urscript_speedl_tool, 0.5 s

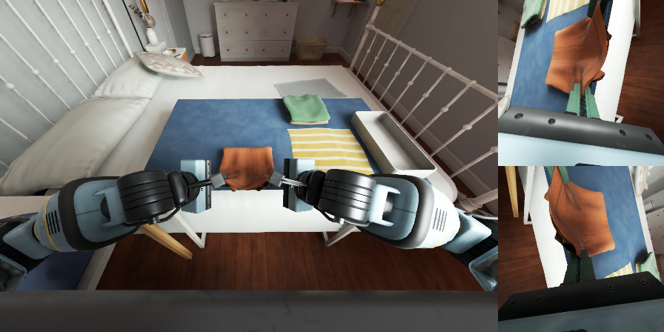R 70 378 257, -41 68 61, 2 -66 75, 5. L -76 380 254, 42 68 60, 0 66 -75, 6. Base. Head 0 52. Camera 1229, 0 78 62, 100 0 0

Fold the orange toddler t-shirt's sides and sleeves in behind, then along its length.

speedl(in_tool([0.014, 0.104, -0.032, 0.26, -0.01, 0.11]), a=5) # right
rq_move(242) # right
speedl(in_tool([0.012, -0.106, -0.031, -0.25, 0.00, -0.12]), a=5) # left
rq_move(244) # left
set_base([0.000, 0.000, 0.000])
set_head([0.00, 0.00])
